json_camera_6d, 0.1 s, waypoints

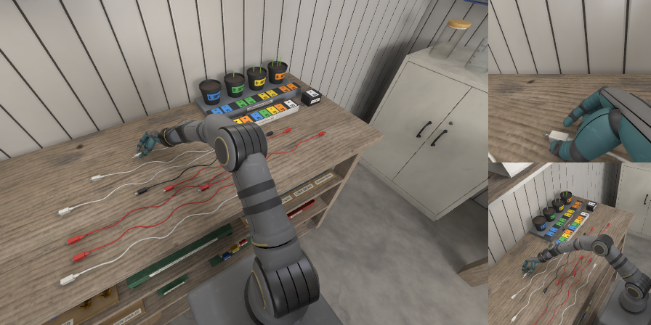R -367 -39 767, -69 70 17, -51 -64 57, 14, tips 13 21 104, 13 57 105, 5 37 63. Base. Head -30 49. Camera 571, 0 -66 -75
{"arm": {"position": [-0.367, -0.039, 0.767], "rotation": [-0.516, -0.307, -0.800, -0.509, -0.641, 0.574], "gripper": 0.014, "thumb": [0.013, 0.021, 0.104], "index": [0.013, 0.057, 0.105], "middle": [0.005, 0.037, 0.063]}, "base": [0.000, 0.000, 0.000], "head": [-0.532, 0.849]}

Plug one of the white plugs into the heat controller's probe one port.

{"arm": {"position": [-0.370, -0.028, 0.778], "rotation": [-0.484, -0.337, -0.808, -0.503, -0.648, 0.572], "gripper": 0.013, "thumb": [0.012, 0.020, 0.105], "index": [0.013, 0.058, 0.105], "middle": [0.005, 0.037, 0.063]}, "base": [0.000, 0.000, 0.000], "head": [-0.525, 0.849]}
